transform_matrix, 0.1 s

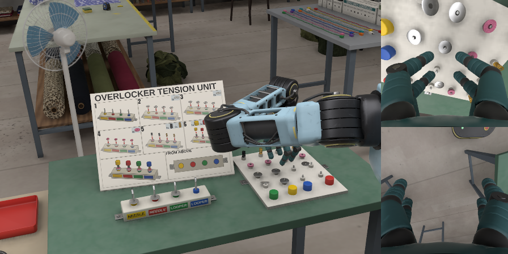R 361 -308 279, 0 0 -100, 0 100 0, 112, tips 19 -66 131, 19 66 131, -19 66 131, -19 -66 131. L 465 285 66, 0 0 -100, 82 57 0, 32, tips 19 24 131, 19 -24 131, -19 -24 131, -19 24 131. Base. Camera -801 492 770, 90 5 -42, 3 -100 -5
right matrix: -1.000 0.000 -0.002 0.361 0.000 1.000 0.001 -0.308 0.002 0.001 -1.000 0.279; gripper: 0.112; thumb: 0.019 -0.066 0.131; index: 0.019 0.066 0.131; middle: -0.019 0.066 0.131; ring: -0.019 -0.066 0.131
left matrix: -0.571 0.821 0.004 0.465 0.821 0.571 -0.002 0.285 -0.004 0.002 -1.000 0.066; gripper: 0.032; thumb: 0.019 0.024 0.131; index: 0.019 -0.024 0.131; middle: -0.019 -0.024 0.131; ring: -0.019 0.024 0.131
base: 0.000 0.000 0.000

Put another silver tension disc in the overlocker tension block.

right matrix: -1.000 0.000 -0.001 0.361 0.000 1.000 0.001 -0.308 0.001 0.001 -1.000 0.279
left matrix: -0.571 0.821 0.004 0.466 0.821 0.571 -0.002 0.285 -0.004 0.002 -1.000 0.058; ring: -0.019 0.023 0.130
